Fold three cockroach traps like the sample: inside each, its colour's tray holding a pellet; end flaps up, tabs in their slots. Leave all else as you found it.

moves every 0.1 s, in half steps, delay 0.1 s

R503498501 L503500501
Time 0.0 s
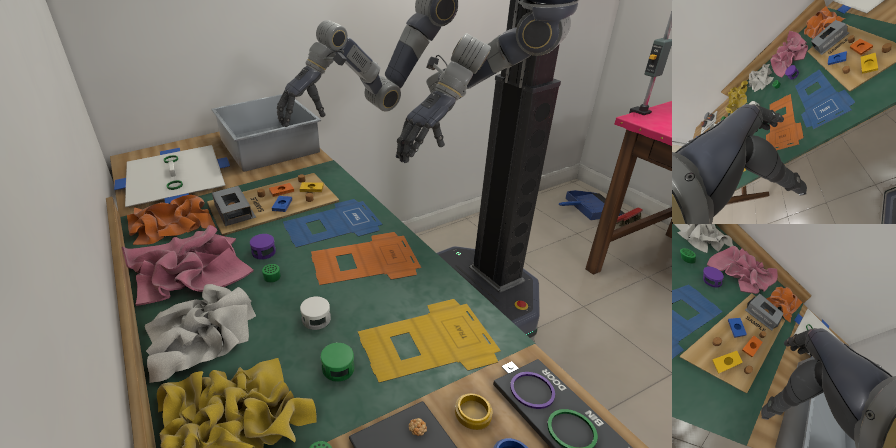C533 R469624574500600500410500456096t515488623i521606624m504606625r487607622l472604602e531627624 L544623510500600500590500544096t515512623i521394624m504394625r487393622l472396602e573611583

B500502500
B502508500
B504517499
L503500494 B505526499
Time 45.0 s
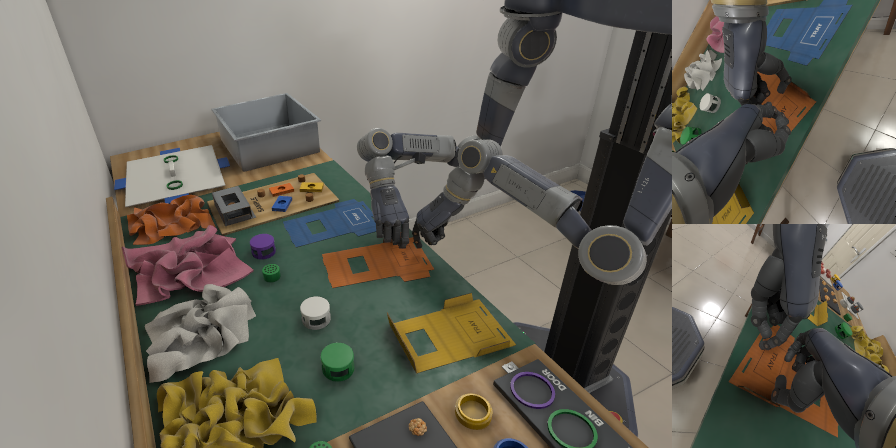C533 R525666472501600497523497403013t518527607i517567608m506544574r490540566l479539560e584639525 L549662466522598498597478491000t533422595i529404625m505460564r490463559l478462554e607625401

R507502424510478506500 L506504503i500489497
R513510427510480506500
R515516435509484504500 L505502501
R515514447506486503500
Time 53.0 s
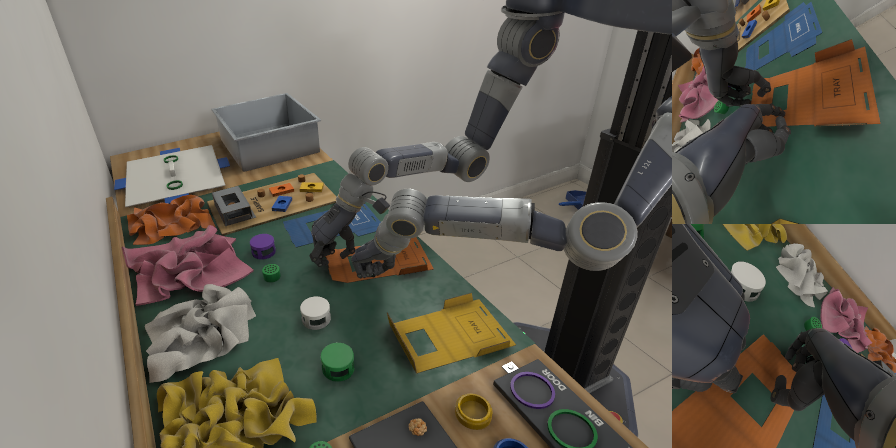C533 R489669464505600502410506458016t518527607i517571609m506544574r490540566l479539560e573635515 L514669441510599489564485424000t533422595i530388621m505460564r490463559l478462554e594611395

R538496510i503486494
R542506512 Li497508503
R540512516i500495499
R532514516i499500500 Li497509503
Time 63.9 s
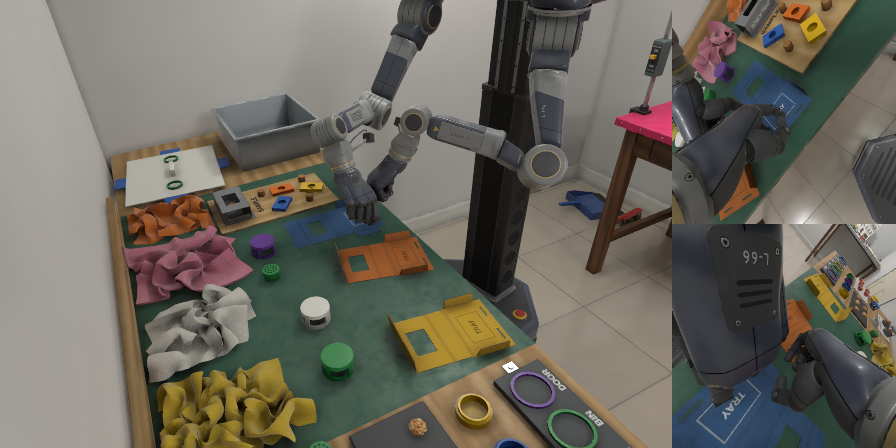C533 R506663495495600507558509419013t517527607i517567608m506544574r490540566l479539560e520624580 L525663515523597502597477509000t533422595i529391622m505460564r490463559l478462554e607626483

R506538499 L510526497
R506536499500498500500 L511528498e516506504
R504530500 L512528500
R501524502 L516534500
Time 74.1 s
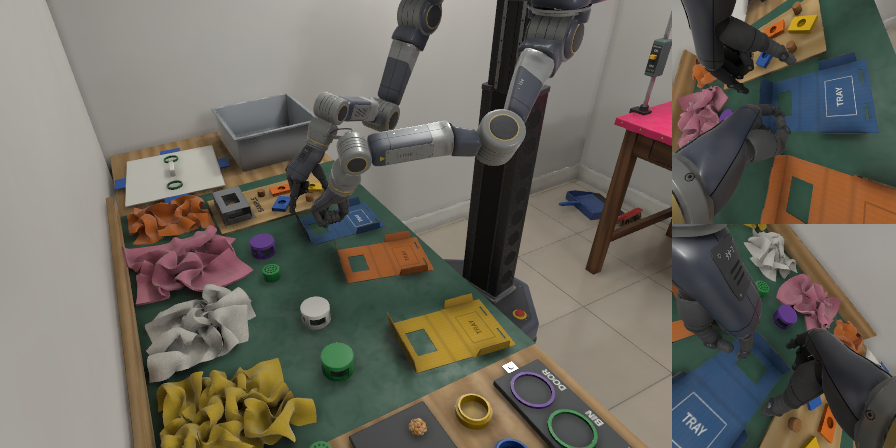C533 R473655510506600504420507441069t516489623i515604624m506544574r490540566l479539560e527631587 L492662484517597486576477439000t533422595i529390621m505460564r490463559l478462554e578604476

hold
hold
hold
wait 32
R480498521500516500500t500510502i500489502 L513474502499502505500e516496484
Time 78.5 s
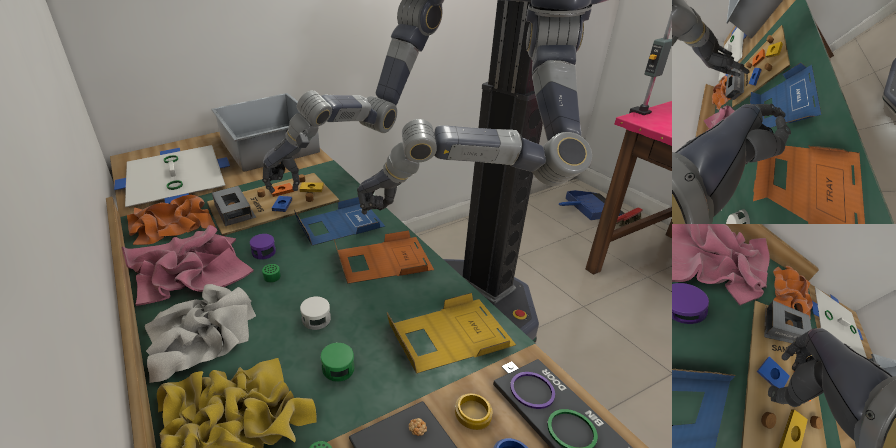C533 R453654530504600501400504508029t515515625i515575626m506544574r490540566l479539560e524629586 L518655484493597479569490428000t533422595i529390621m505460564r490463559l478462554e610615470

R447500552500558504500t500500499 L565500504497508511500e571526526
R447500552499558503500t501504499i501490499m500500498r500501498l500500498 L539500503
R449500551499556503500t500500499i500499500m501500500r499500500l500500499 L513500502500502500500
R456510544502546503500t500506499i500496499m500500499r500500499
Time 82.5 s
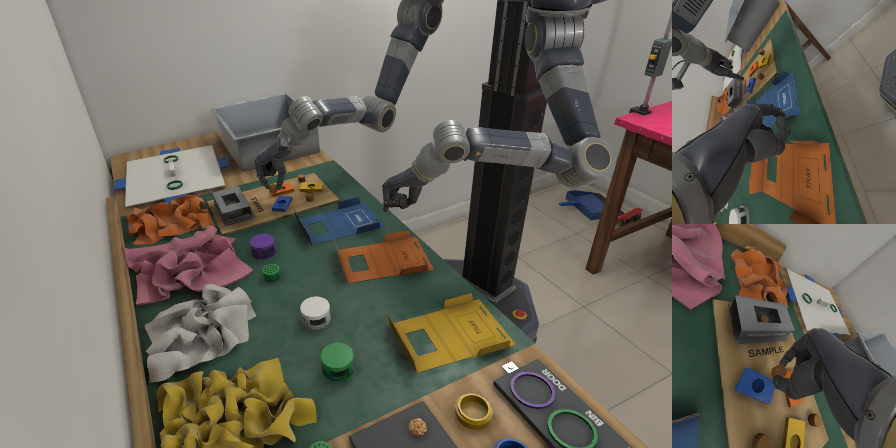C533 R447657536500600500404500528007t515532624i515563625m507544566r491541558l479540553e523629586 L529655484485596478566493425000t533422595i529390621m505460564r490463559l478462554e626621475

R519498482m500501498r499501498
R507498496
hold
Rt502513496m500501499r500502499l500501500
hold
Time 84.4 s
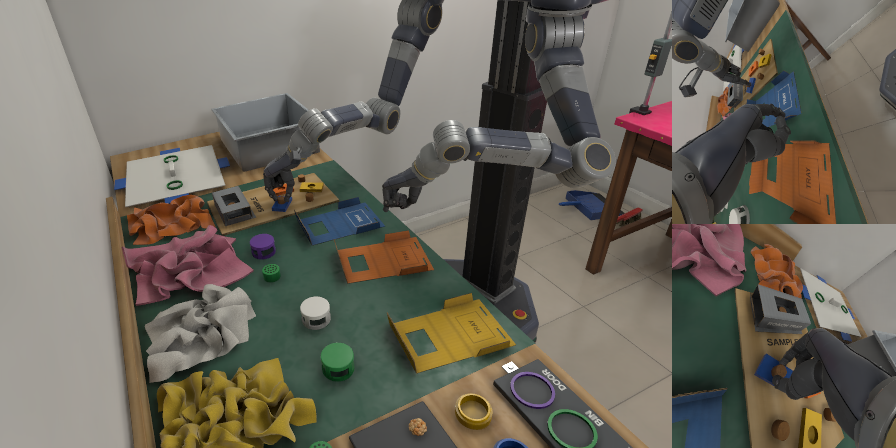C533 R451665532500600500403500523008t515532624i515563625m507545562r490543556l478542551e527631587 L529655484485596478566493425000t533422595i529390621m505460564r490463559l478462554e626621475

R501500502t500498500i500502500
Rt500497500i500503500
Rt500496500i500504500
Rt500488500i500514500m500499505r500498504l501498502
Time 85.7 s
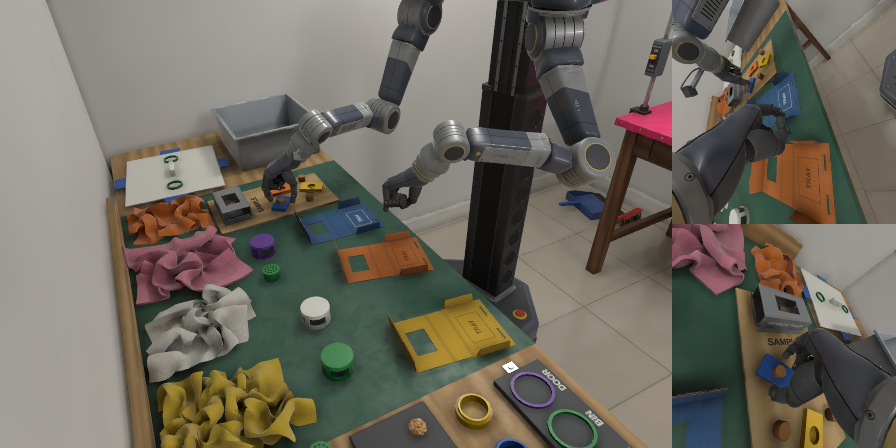C533 R451665532500600500403500523032t515515624i515579625m506544574r490541565l478539559e527631587 L529655484485596478566493425000t533422595i529390621m505460564r490463559l478462554e626621475

Rr500499501
hold
R501500502
R501508502
R501516502
hold
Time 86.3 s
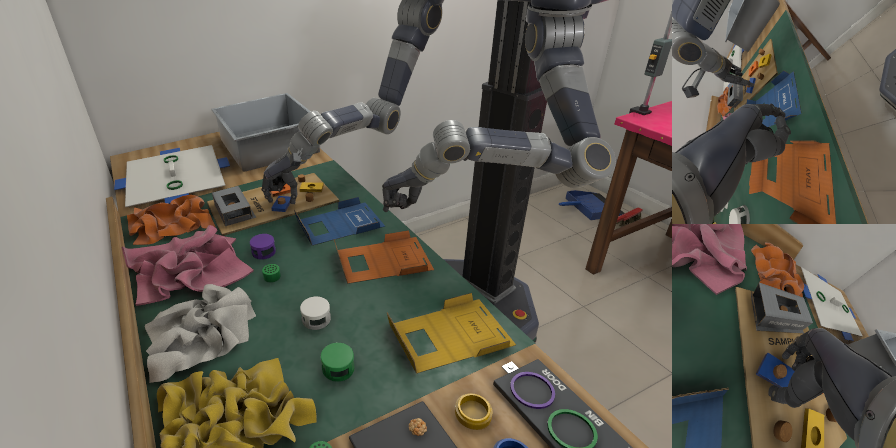C533 R451666532500600500403500523032t515515624i515579625m506544574r490540566l479539560e527631587 L529655484485596478566493425000t533422595i529390621m505460564r490463559l478462554e626621475

R501502502
hold
Rt500505500i500495500
R501500502
Rt500505500i500495500
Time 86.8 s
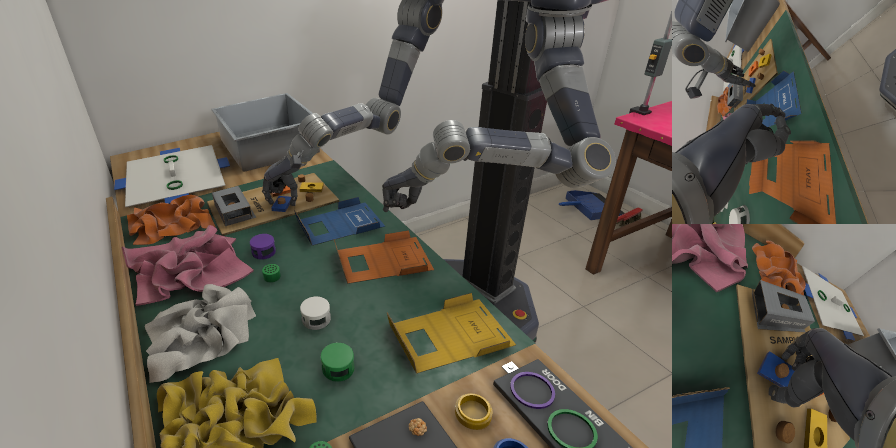C533 R451667532500600500403500523029t515517624i515577625m506544574r490540566l479539560e527631587 L529655484485596478566493425000t533422595i529390621m505460564r490463559l478462554e626621475

Rt500504500i500495500
Rt500504500i500495500
Rt500504500i500495500
Rt500503499i500497499
Rt501508498i501492498m500500498r500500498l500501498
Rt501513497i501487497m500500497r500500497l501500497
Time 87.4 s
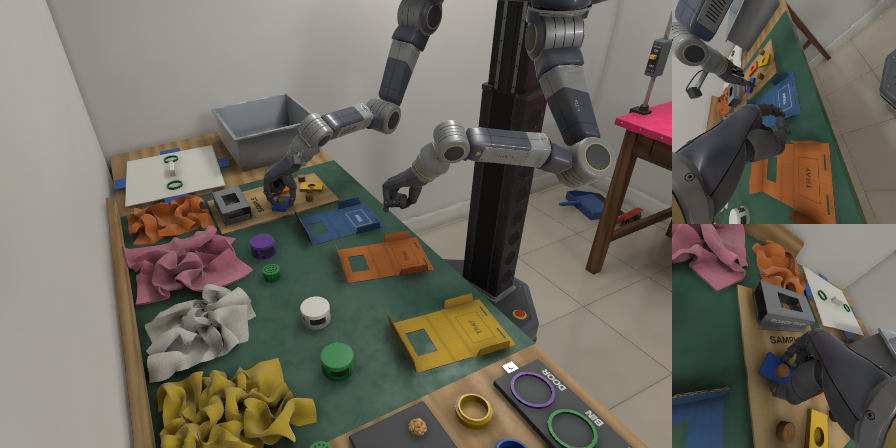C533 R451667532500600500403500523023t515521624i515573625m506544574r490540566l479539559e527631587 L529655484485596478566493425000t533422595i529390621m505460564r490463559l478462554e626621475

Rm500500497l501501497
Rm500500497r500500497l501501497
Rm500500497r500500497
Rm500500497l500500498
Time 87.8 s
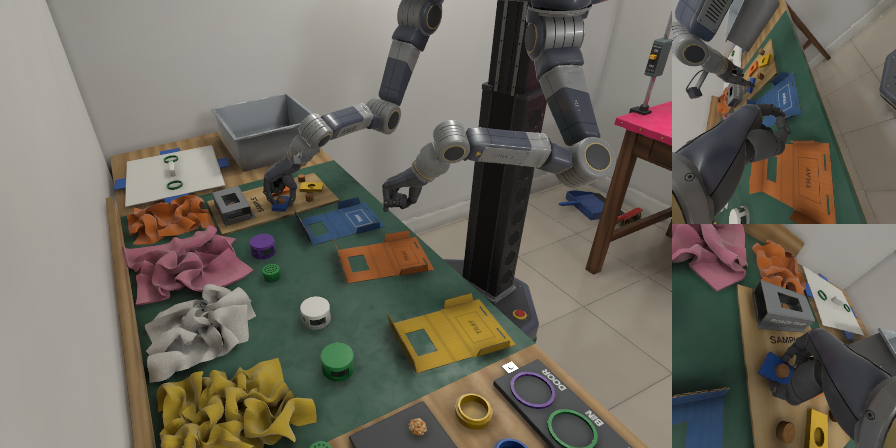C533 R451668532500600500403500523021t515522624i515572625m506544570r490540562l479540556e527631587 L529655484485596478566493425000t533422595i529390621m505460564r490463559l478462554e626621475

Rm500500497r500500497l500500498
R501492502
R501480502m500500497r500501497l500501498
R501460502500496500500
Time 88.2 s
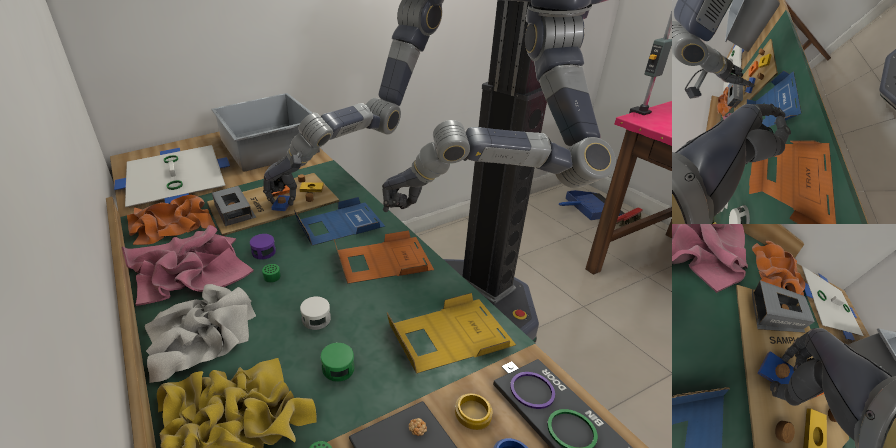C533 R451666532500600500403500523021t515522624i515572625m506544567r490540559l479540553e527631587 L529655484485596478566493425000t533422595i529390621m505460564r490463559l478462554e626621475

R504444502500490500500m500500497l500501498e485494502
R523442496500484500500t500513498r499501498
R555458484500478500500
R580476474500476500500m500501499
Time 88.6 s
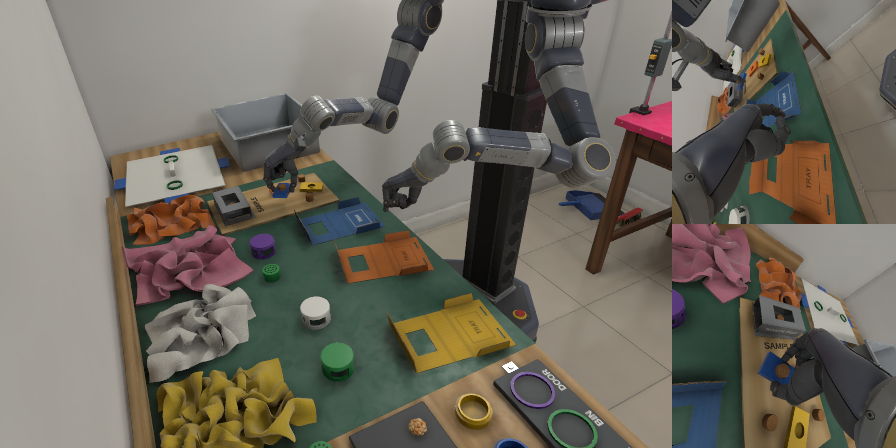C533 R455656531499600500401499514021t515522624i515572625m506544564r490541557l478541551e526631587 L529655484485596478566493425000t533422595i529390621m505460564r490463559l478462554e626621475

R589490471500476500500i502487498r500502499
R593496469500474500500
R593500469499474498500
R591500470499476498500
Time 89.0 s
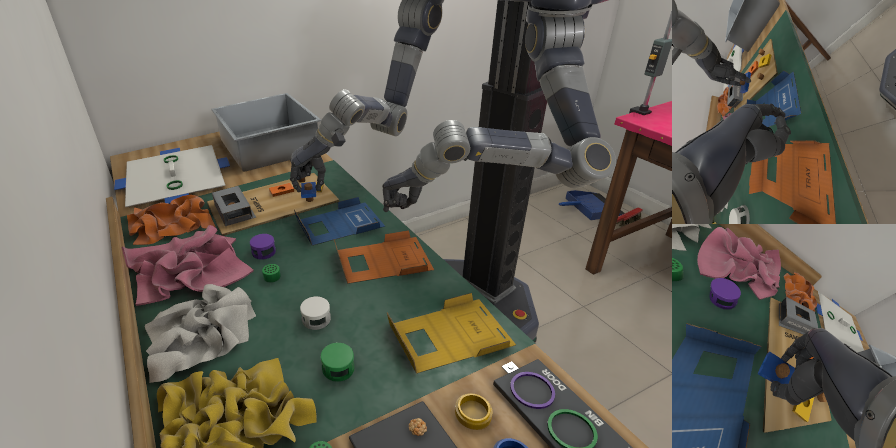C533 R474653524499600500400499494022t515522624i515572626m506545563r490543556l478542551e533635590 L529655484485596478566493425000t533422595i529390621m505460564r490463559l478462554e626621475

R592500471502476499500
R592500471502474499500
R591502470500474500500
R575516477499478498500
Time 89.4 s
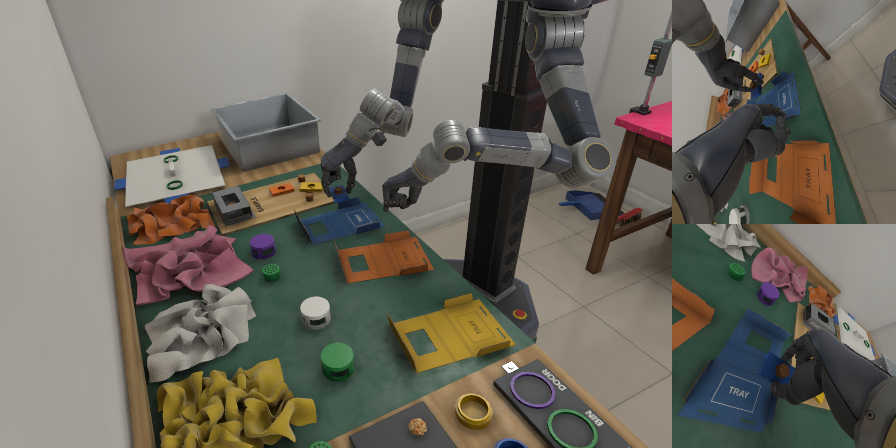C533 R495654517499600500403500475022t515522624i515572626m506545563r490543556l478541551e539637592 L529655484485596478566493425000t533422595i529390621m505460564r490463559l478462554e626621475

R546536487499482498500
R520536495500488500500
R507518500
hold
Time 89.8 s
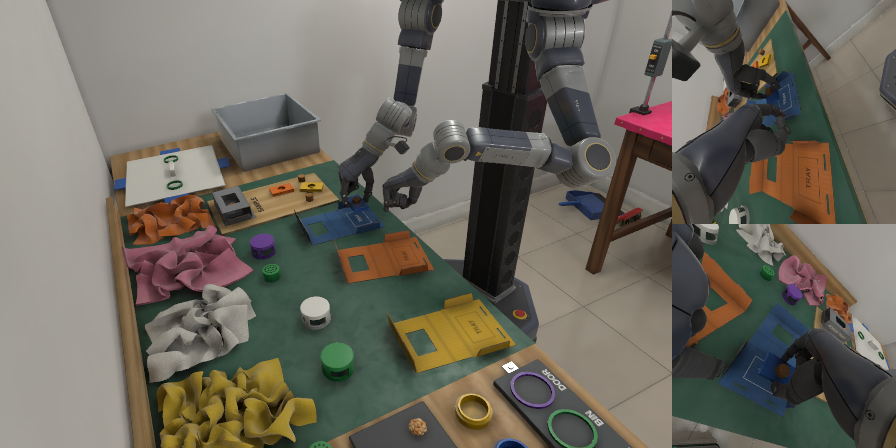C533 R504660514500600500407500464022t515522624i515572626m506545563r490543556l478541551e542639595 L529655484485596478566493425000t533422595i529390621m505460564r490463559l478462554e626621475

hold
hold
R502520499499502498500
R502540496499504498500
R502538496
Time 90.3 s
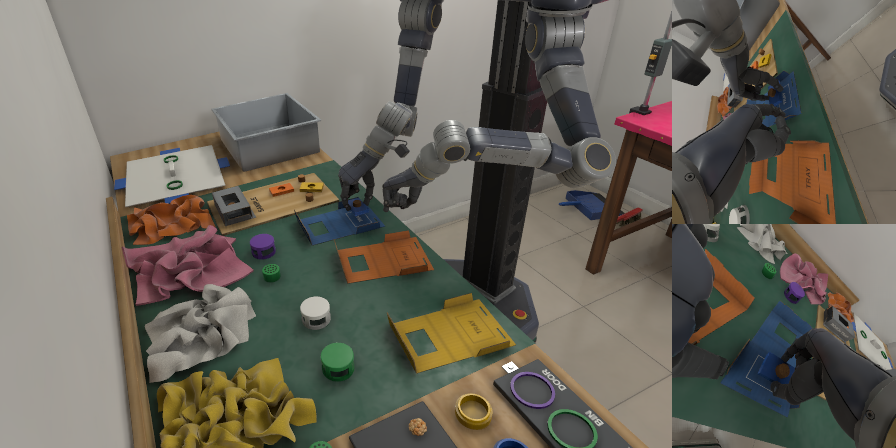C533 R504663513500600500406500465022t515522624i515572626m506545563r490543556l478541551e543639596 L529655484485596478566493425000t533422595i529390621m505460564r490463559l478462554e626621475

R502526499
R501516502
R500508504t501509498i501490498
R499502503t500503499i500497499
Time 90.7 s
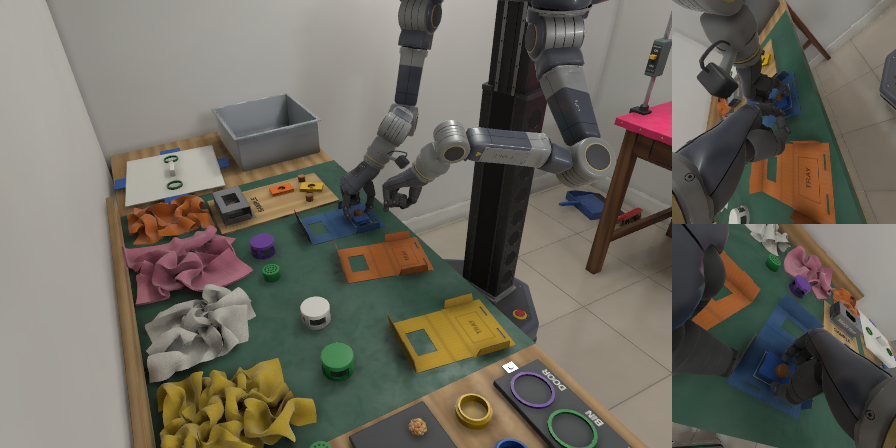C533 R504669513500600500406500466022t515522624i515572626m506545563r490543556l478541551e544639597 L529655484485596478566493425000t533422595i529390621m505460564r490463559l478462554e626621475

Rt500499500i500501500
Rt500498500i500503500
Rt500497500i500504500
Rt500496500i500504500
Rt500495500i500506500m500499505r500498504l500499502
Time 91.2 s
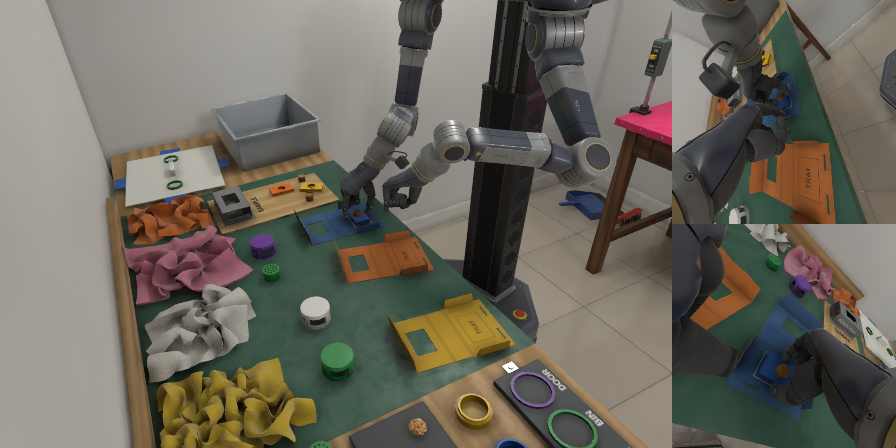C533 R504669513500600500406500466026t514519624i515574625m506545563r490543556l478541551e544639597 L529655484485596478566493425000t533422595i529390621m505460564r490463559l478462554e626621475

Ri500504500m500498507l500498505
Rt501498500m500498508r500498507l500499504
Rm500500506r500500504
Rm500501504r500500502l501500502
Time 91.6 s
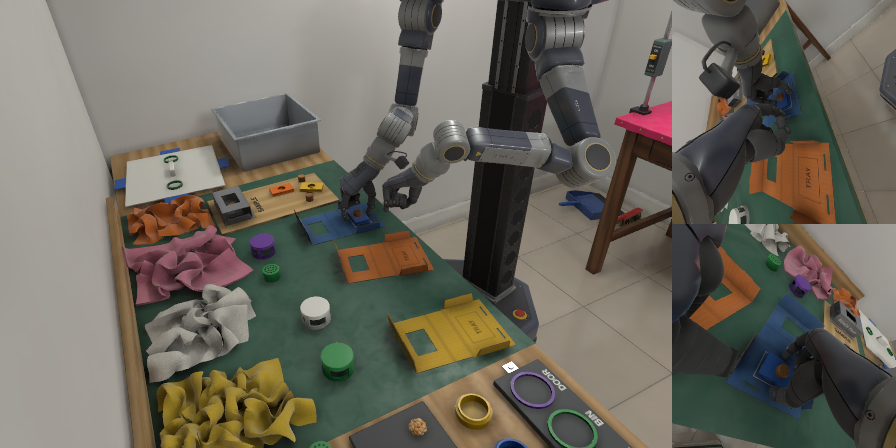C533 R504669513500600500406500466032t514515624i515579625m506543570r490541560l478540555e544639597 L529655484485596478566493425000t533422595i529390621m505460564r490463559l478462554e626621475

Rr500500502l500500502
R501496502r500500502
R501484502m500500501r500500502l500500502
R501468502t500504500i500496500r500499502l501499502 L498500504
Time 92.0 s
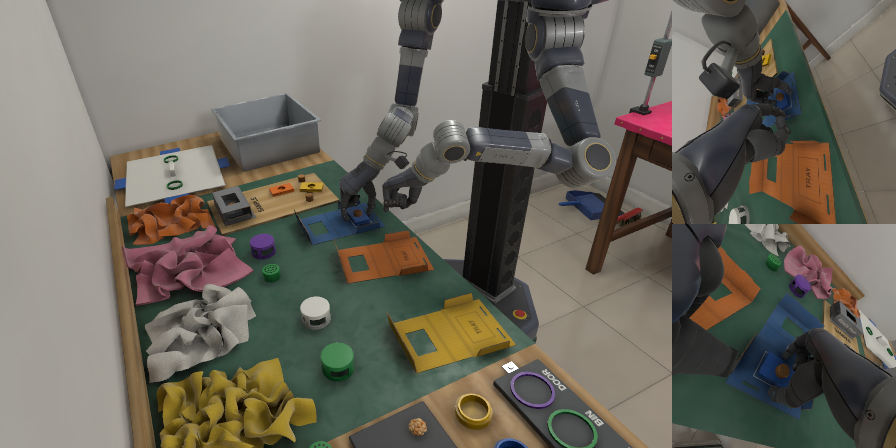C533 R504669513500600500406500466032t515514624i515579625m506544573r490541564l478540557e544639597 L529655484485596478566493425000t533422595i529390621m505460564r490463559l478462554e626621475

R494452501t500512500i500488500r500499502l501499502 L488508514498500497500
R481446499501500497500t500512500i500488500 L475518524498502492500
R448460494502500496500t500504500i500495500 L468524528499502491500
R418482488502500496500t500504499i500495499m500500499r500500499 L470522527499502491500
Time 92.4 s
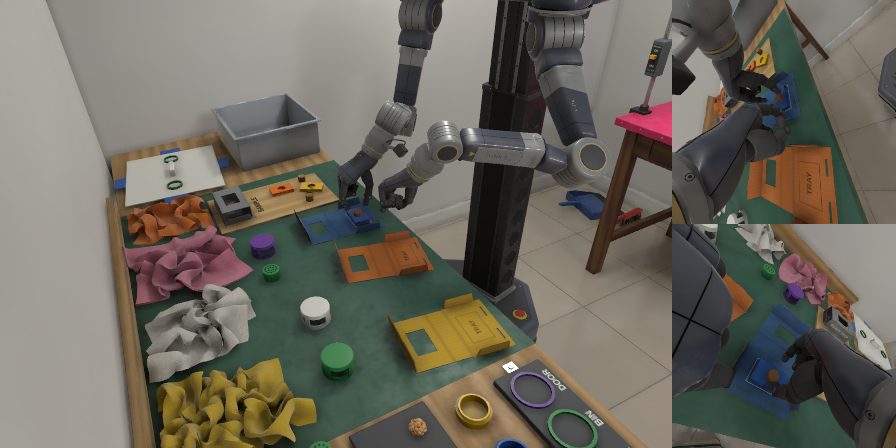C533 R502660512501600500406501466019t515523624i515570626m506544574r490540566l479539559e541638593 L526657487488597477565490425000t533422595i529390621m505460564r490463559l478462554e622621474

R406494486501500495500t500501500i500497500m500500501r500501500 L482512517
R404496487501500495500t500503500m500500501 L495502507
R407496487500500496500t500499500i500501500m500500501
R410498485500500496500t500505499i500494499m500500499r500500499l500500499
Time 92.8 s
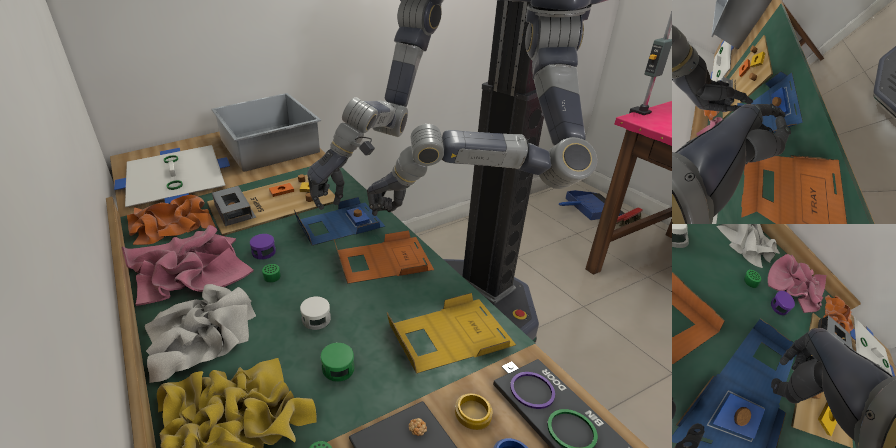C533 R482657509505600502406506466014t515526624i515566625m506543574r490541566l479539559e532633586 L522661490492597477564487424000t533422595i529390621m505460564r490463559l478462554e616620474

R420498487501500497500t500502500i500499500m500500499r500499500l501500500
R437498491502500499500t500503499i500496499l501500500
R466498497t500507499i501493498m500500498r500500498l500501498
R491498501t500499500i500501500m500500501r499500500l500500501
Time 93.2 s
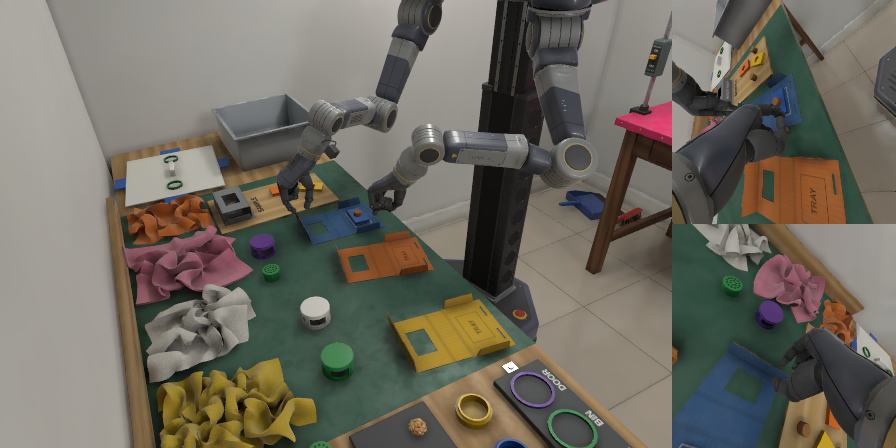C533 R465657506508600503407509466010t515529624i515564625m506543574r490540566l479539559e523626580 L522661490491597477564488424000t533422595i529390621m505460564r490463559l478462554e616620474

Rt500498501m500500501r500500501l500500501
hold
R501500502
hold
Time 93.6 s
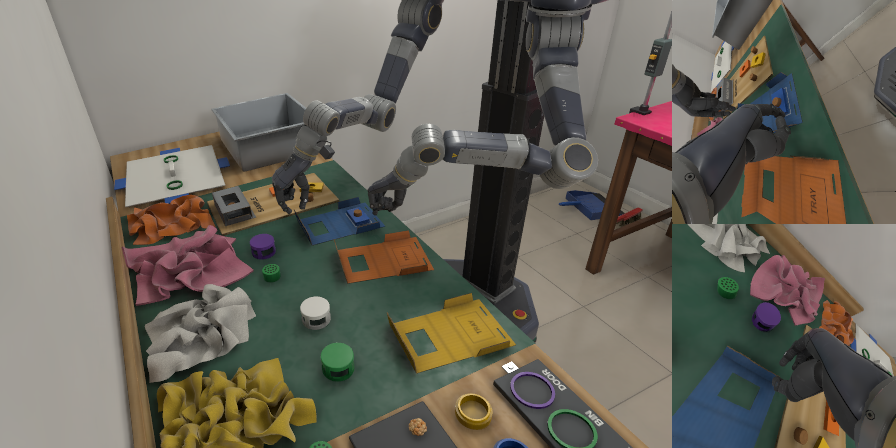C533 R464657506508600503406508466010t515529624i516564625m506543574r490540566l479539560e523626579 L522660490491597477564488424000t533422595i529390621m505460564r490463559l478462554e616620474

R501508502 L501512502
R501524502 L504534502
R506534503498500501500t500502500 L504542502
R513536506498500504500t500506499i500496499m500500499r500500499l500500499 L503536501500500500500
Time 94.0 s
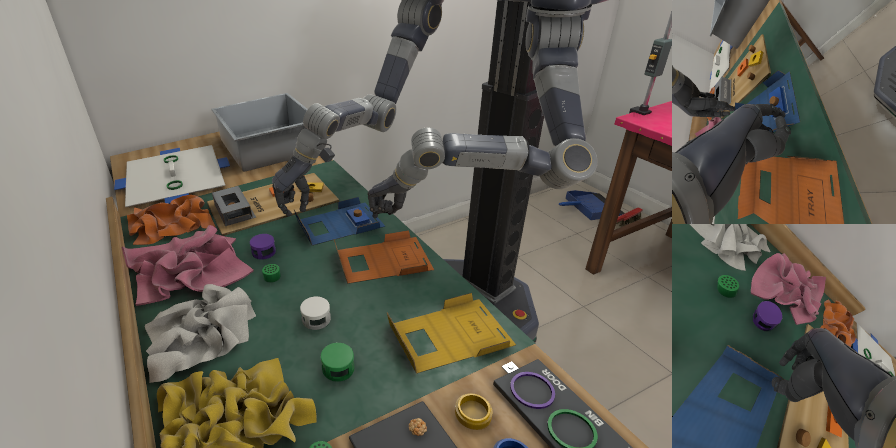C533 R463660506508600503406508466011t515528624i515565625m506544574r490540566l479539560e523626580 L522664490491597477564488424000t533422595i529390621m505460564r490463559l478462554e617621475

R513532506t500503500i500498500m499500500l500500499e508512518 L503526501
R506522503499500498500t500503500i500497500m499500500l500500499 L504520500
R499514503501500495500t500503501i500498501m500500501l500500501 L503522498498500497500
Rr500500501l500500501
